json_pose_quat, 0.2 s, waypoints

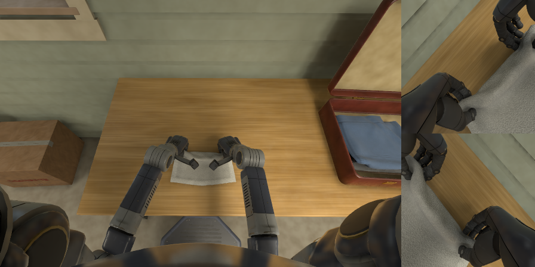R 415 -90 835, 1 0 -100, 95 33 0, 20, tips 15 29 124, 21 64 125, 4 64 125, -13 64 122, -27 66 109. L 416 84 835, 1 0 -100, -96 28 -1, 8, tips 15 -37 123, 21 -60 125, 4 -60 125, -13 -57 122, -27 -60 109. Base. Head 1 60. Camera 99 1 1561, 50 1 -87, 2 -100 0
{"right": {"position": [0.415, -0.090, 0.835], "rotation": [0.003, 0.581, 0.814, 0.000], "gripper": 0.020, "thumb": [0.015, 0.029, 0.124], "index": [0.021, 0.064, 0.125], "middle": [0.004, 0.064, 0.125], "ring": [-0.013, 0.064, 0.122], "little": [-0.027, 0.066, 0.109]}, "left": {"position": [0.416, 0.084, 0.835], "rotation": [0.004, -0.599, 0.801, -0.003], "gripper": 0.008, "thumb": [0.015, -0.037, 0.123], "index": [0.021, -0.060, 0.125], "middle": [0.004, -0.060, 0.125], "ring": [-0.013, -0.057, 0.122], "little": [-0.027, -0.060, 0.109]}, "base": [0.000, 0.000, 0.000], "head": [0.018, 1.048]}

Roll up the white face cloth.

{"right": {"position": [0.422, -0.090, 0.865], "rotation": [0.035, 0.580, 0.813, 0.024], "gripper": 0.019, "thumb": [0.015, 0.030, 0.124], "index": [0.022, 0.064, 0.125], "little": [-0.027, 0.067, 0.109]}, "left": {"position": [0.422, 0.084, 0.865], "rotation": [0.037, -0.598, 0.800, -0.026], "gripper": 0.009, "thumb": [0.015, -0.036, 0.123], "index": [0.021, -0.059, 0.125], "middle": [0.004, -0.059, 0.124], "little": [-0.027, -0.058, 0.109]}, "head": [0.020, 1.046]}
